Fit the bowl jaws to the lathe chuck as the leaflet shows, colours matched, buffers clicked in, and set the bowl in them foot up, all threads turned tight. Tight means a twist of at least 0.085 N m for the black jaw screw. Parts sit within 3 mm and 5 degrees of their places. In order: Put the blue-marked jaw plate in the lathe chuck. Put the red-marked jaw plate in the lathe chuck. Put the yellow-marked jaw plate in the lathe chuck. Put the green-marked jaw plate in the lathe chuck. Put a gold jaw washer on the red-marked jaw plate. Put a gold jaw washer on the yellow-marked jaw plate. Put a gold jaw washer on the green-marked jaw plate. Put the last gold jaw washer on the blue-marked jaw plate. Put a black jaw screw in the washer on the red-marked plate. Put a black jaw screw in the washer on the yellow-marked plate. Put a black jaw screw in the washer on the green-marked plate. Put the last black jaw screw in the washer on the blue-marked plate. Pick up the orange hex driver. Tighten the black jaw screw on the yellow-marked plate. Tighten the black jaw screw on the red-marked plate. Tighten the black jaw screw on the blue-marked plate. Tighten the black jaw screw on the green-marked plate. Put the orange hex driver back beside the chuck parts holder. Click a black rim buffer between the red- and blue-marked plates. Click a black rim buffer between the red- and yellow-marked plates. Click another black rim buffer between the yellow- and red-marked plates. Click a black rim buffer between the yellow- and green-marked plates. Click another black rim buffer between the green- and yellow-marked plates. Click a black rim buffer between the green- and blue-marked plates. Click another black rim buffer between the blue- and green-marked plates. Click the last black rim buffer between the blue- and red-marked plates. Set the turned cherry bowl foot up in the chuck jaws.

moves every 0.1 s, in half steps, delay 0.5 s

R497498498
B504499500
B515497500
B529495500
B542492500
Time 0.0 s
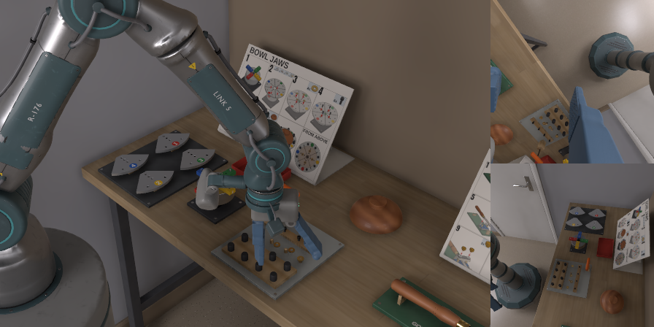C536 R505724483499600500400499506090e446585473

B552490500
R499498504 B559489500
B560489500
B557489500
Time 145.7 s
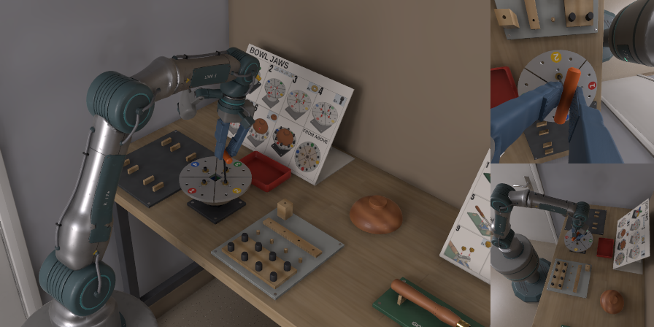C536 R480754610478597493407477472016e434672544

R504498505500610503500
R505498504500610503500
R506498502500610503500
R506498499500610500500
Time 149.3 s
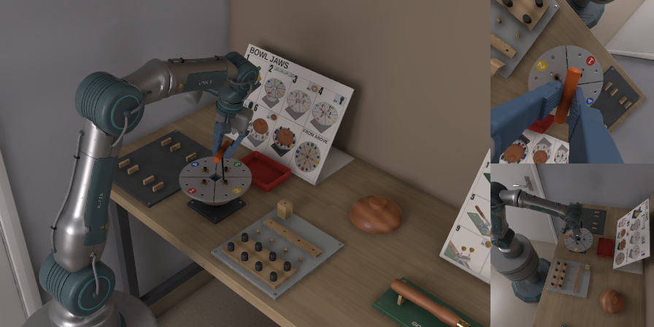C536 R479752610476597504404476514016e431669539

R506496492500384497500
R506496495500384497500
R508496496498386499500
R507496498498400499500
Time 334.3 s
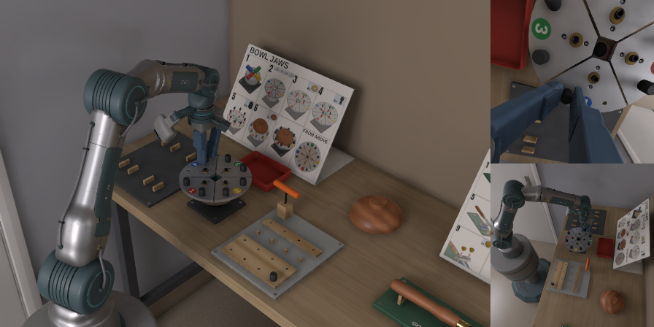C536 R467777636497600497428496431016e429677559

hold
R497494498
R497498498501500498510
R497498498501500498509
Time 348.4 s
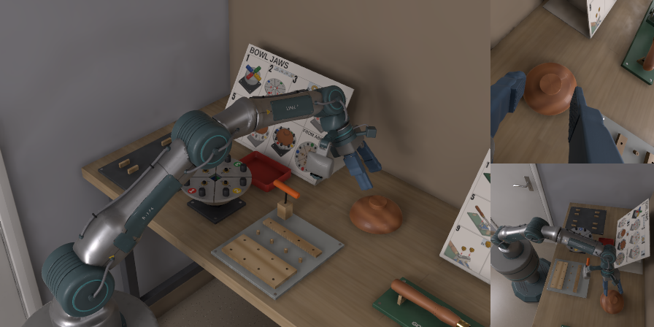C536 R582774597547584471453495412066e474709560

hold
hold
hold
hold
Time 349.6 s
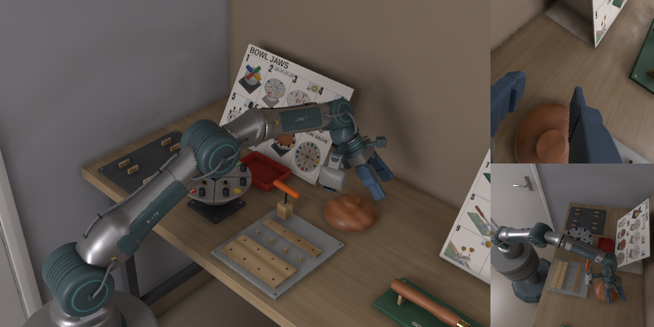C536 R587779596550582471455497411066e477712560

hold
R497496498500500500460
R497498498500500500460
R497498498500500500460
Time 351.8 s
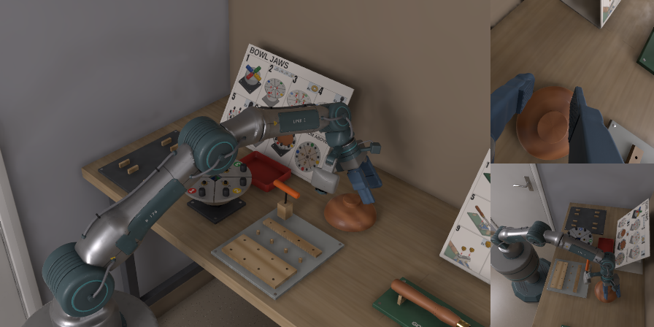C536 R578783598540589476455496411065e475710560

R498498496
R498500496
R498512496
R500524497
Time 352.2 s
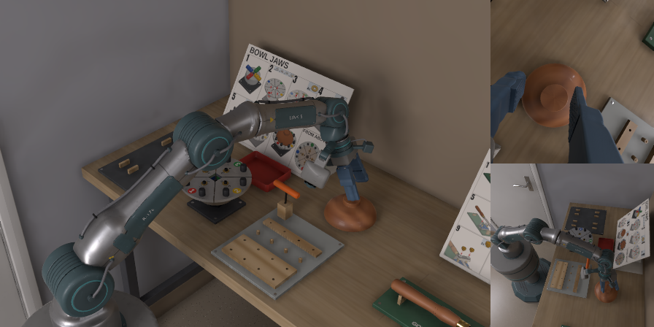C536 R569782600529594481456496410066e473705558

R500534497
R500534497
R497520498
R498504499
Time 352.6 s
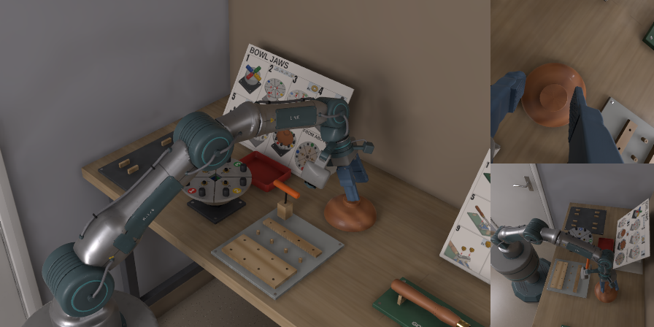C536 R569783600529594481456496410066e473705558

hold
R498500499500500500460
R498500499500500500460
R498500499500500500460
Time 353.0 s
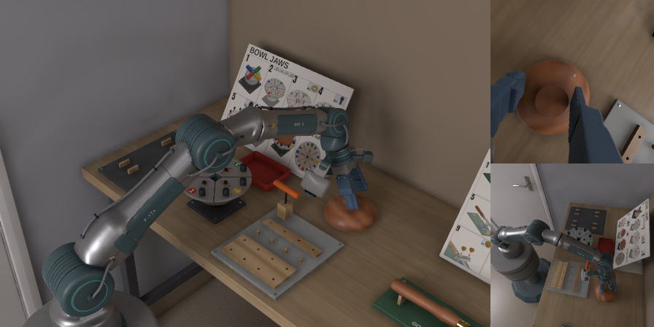C536 R570790599529594481456496410066e474707558

R498500499500500500460
R497504498500500500490
R497504498501500498490
R497504498503500500490
hold
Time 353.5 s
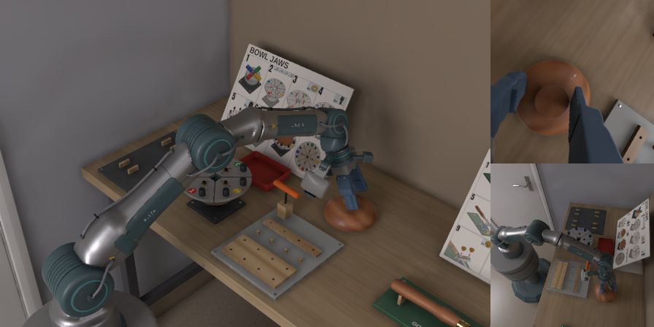C536 R570790599529594481456496410049e474707559

hold
hold
hold
R498478496
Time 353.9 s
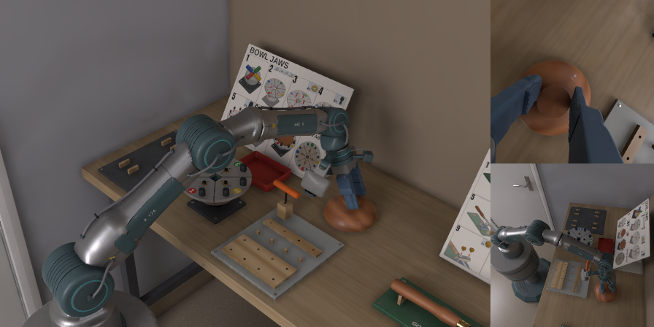C536 R570789600529594481456495410046e474707559

R497450498
R494420498
R487410498
R476402500500504500500
R462398502500506500500
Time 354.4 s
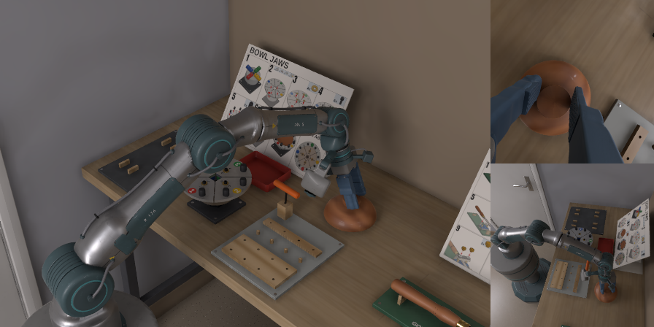C536 R570789600529594481456495410046e474707558

R444404506498508499500
R430414508498510499500
R414428509499514502500
R403440511500516503500
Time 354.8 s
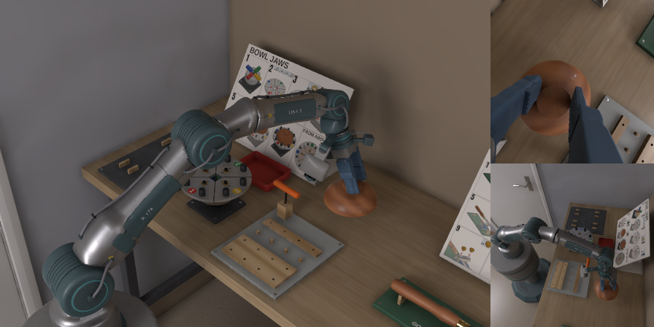C536 R567771600529594481455496411046e471702557

R393454511500516500500
R387464512500516500500
R385476512499518502500
R386486514500518503500
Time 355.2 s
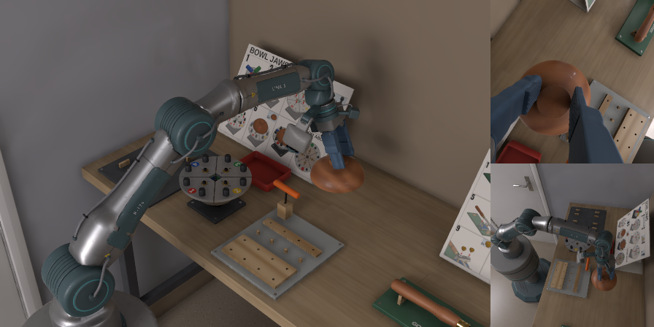C536 R556755601529594479450496414046e464695556

R385496515500518503500
R383500514500518503500
R383506514499518502500
R385512512499518502500
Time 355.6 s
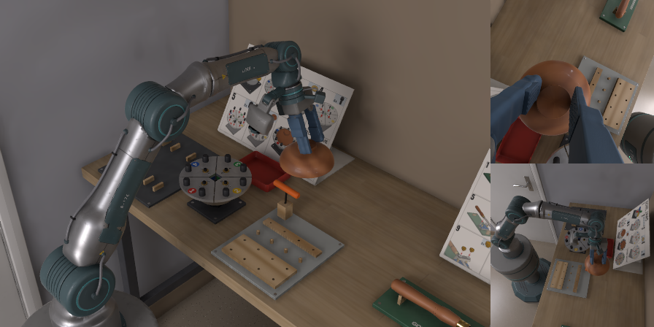C536 R534746604526593476440496420046e450683553

R386518514500518503500
R386522514500518503500
R392528513500516503500
R403532511500514503500
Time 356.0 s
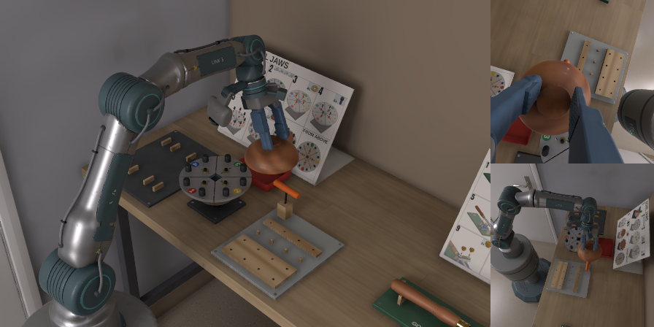C536 R507746607522593472428496430046e435675550

R430530508500512503500
R455526504502508501500
R479516502
hold
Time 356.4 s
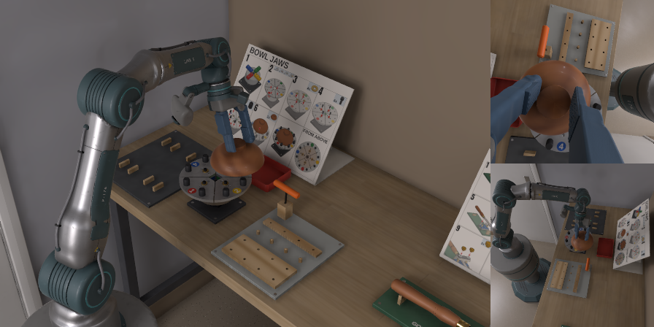C536 R483751610519593469420495440046e426672549

hold
hold
R498508499499500502500
R500518500
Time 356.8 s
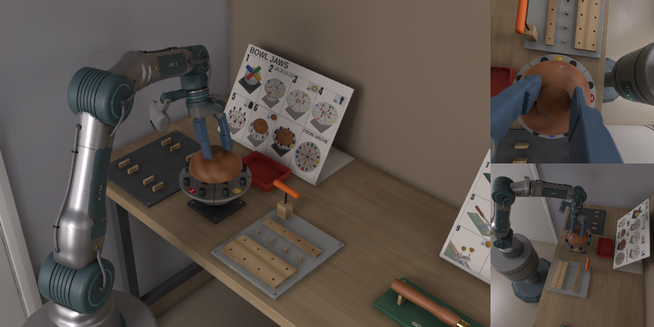C536 R473756611516593468417495445046e423671549

R500522500498500499500
R498516499
R497514498
R500512497
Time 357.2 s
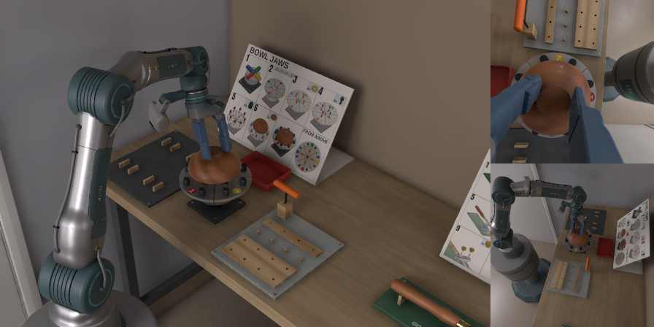C536 R473757612515593468417495445046e423671549

R500514497
R498512499
hold
R497500498
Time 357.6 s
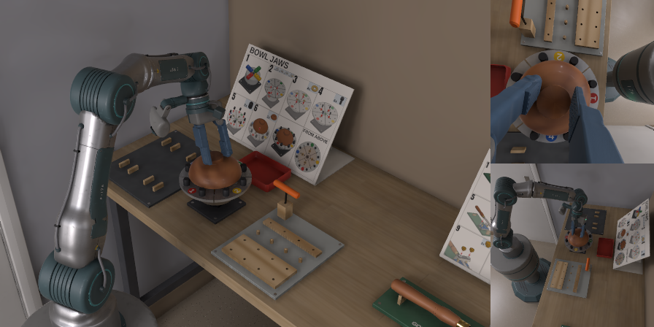C536 R473762612516593467417494445046e424672551

hold
hold
R497498498
R497498498500500500516
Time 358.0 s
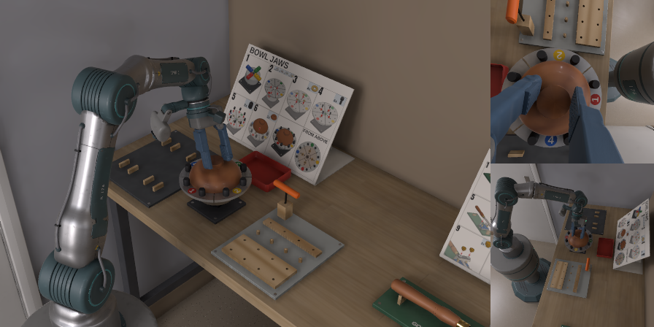C536 R473764612516593467417494445046e424673552

hold
hold
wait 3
R497496498
R494492495
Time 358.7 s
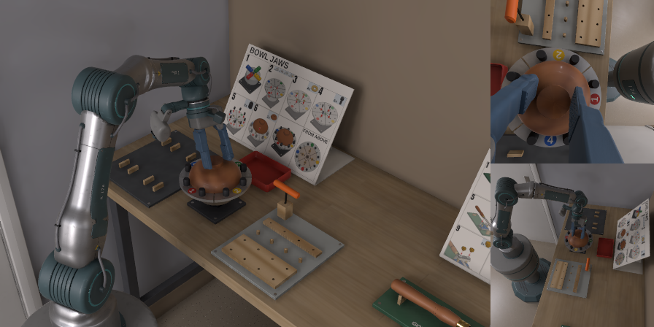C536 R473764612515593467417494445062e424673552

R494474495
R493456492
R481444481
R468440466
R456434455
R451434452
